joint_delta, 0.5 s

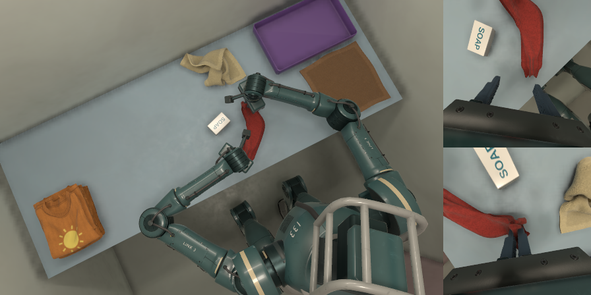R joints 71 11 -68 67 65 -97 -42, 549 -48 867, 1 1 -100, 100 5 1, 6. L joints 78 38 -81 122 76 -90 20, 388 93 907, 13 -8 -99, -88 -47 -8, 70. Torso joints 360. Base. Camera 302 196 2061, 12 -6 -99, -44 -90 0

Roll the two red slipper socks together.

R518551520654494471544494 L493617527569447604308500 B500500500
